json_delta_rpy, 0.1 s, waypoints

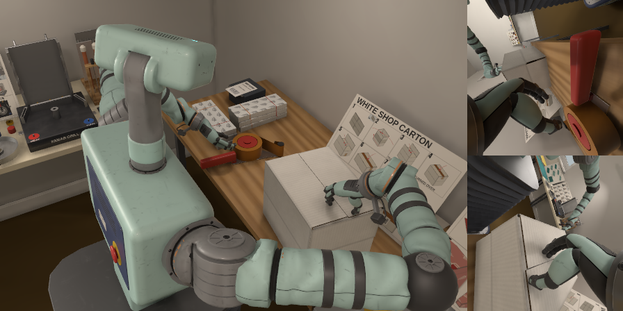R 466 -94 226, 22 14 -97, -45 89 3, 48, tips 12 10 104, 17 71 105, 3 72 105. L 429 423 99, 84 -10 -53, 11 99 0, 46, tips 13 -10 104, 17 -68 105, 4 -69 106. Base. Camera -132 -599 997, 38 67 -64, 87 -49 0

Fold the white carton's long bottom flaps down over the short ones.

{"right": {"position": {"x": 1.6, "y": -1.1, "z": -2.0}, "rotation": {"roll": 0.1, "pitch": -0.4, "yaw": 0.0}, "grip": 0.64, "thumb": {"thumb_x": 0.1, "thumb_y": -2.8, "thumb_z": 0.1}, "index": {"index_x": 0.3, "index_y": 0.5, "index_z": 0.2}, "middle": {"middle_x": 0.0, "middle_y": 0.2, "middle_z": 0.0}}, "left": {"position": {"x": 0.0, "y": 0.0, "z": -2.0}, "grip": 0.56, "thumb": {"thumb_x": 0.0, "thumb_y": -1.0, "thumb_z": 0.0}, "index": {"index_x": 0.3, "index_y": 0.4, "index_z": 0.2}, "middle": {"middle_x": 0.0, "middle_y": 1.0, "middle_z": -1.0}}, "base": {"forward": -0.1, "left": -0.7, "turn_left": 0.0}}
